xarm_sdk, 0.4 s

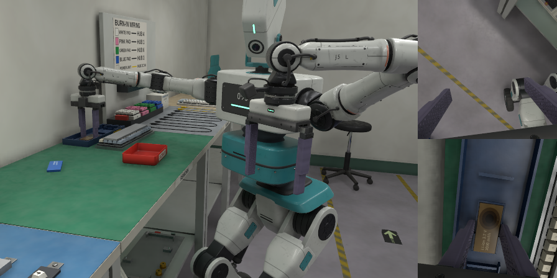R 397 -626 21, 0 0 -100, -59 81 0, 45. L 367 328 123, 0 0 -100, 0 -100 0, 128. Base. Camera 966 826 403, -62 -74 -25, -77 63 3
right.set_servo_cartesian([396.6, -626.1, 21.0, 180.0, 0.1, -143.9])
right.set_gripper_position(298)
left.set_servo_cartesian([366.8, 328.3, 122.8, 180.0, 0.0, 0.1])
left.set_gripper_position(850)
base.move(0.0, 0.0, 0.0)

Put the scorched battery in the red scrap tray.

right.set_servo_cartesian([396.8, -625.9, 21.3, 180.0, 0.2, -143.9])
right.set_gripper_position(184)
base.move(-0.2, 0.0, 0.0)
